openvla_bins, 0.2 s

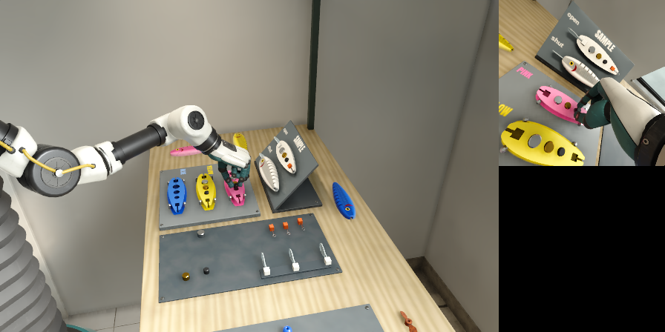R -35 44 1067, 4 85 53, 98 -13 13, 2, tips 15 34 124, 16 56 126, 6 45 65, -10 42 57, -22 41 52. Base. Camera 646, -4 -85 -53

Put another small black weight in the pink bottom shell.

128 131 129 128 128 128 0 128 128 128 128 128 128 128 128 128 128 128 128 128 128 128 128 128 128
